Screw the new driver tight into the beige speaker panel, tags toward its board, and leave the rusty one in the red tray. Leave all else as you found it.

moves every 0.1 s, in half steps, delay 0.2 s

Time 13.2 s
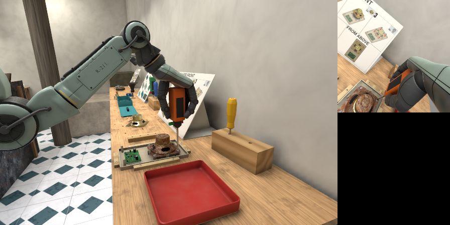C515 R506537394501600500593499538036t520527648i527580650m504582650r484575645e417525339

hold
hold
hold
hold
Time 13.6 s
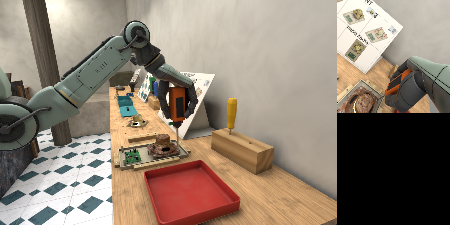C515 R506537394501600500593499538036t520527648i527580650m504582650r484575645e417525339

hold
hold
hold
hold
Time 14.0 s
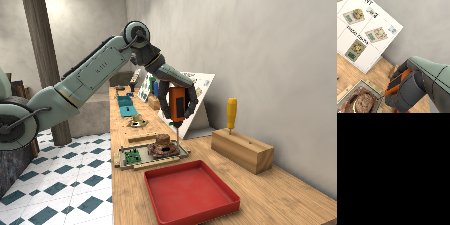C515 R506537394501600500593499538036t520527648i527580650m504582650r484575645e417525339

R499514499
R497498497
R493480496
R481460494
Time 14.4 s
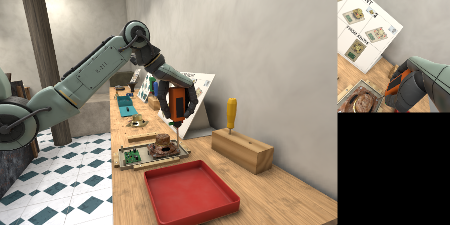C515 R506537394501600500593499538036t520527648i527581650m504583650r484575645e417525339

R451456482
R424472474
R421496474500498500500
R434514478
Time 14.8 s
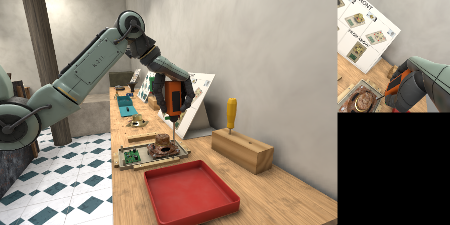C515 R498530391501600500593499538036t520527648i527581650m504583650r484575646e413526338

R458524486
R481526494
R496518499
hold
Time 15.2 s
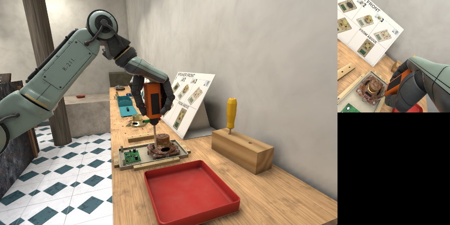C515 R486533387502600500592498538036t520527648i527581650m504583650r484575646e404529332

hold
hold
R499504499
R499512499
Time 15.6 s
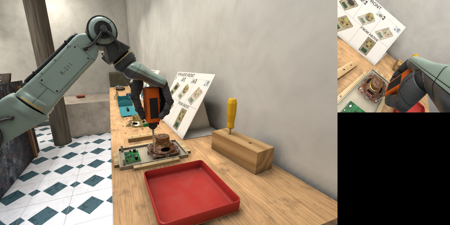C515 R486535387501600500592499538036t520527648i527581650m504583650r484575646e403529331

R499516499
R499518499
R500516500
R501522499
